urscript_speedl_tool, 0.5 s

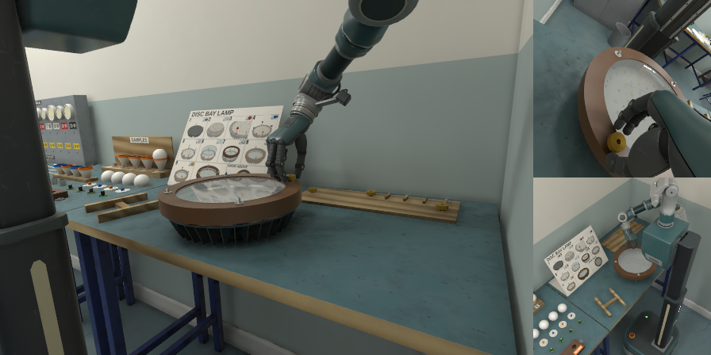R 47 146 713, -1 100 0, -79 -1 -61, 32, tips 15 24 124, 23 70 125, 6 71 125, -10 41 66, -21 39 60. Base. Camera 249, -1 21 98, 100 5 0

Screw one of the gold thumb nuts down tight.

speedl(in_tool([-0.002, 0.002, 0.000, 0.01, 0.00, -2.00]), a=5)
rq_move(170)
set_thumb([0.000, 0.000, 0.000])
set_index([0.000, 0.000, 0.000])
set_middle([0.000, 0.000, 0.000])
set_ring([0.000, 0.000, 0.000])
set_little([0.000, 0.000, 0.000])
set_base([0.000, 0.000, 0.000])
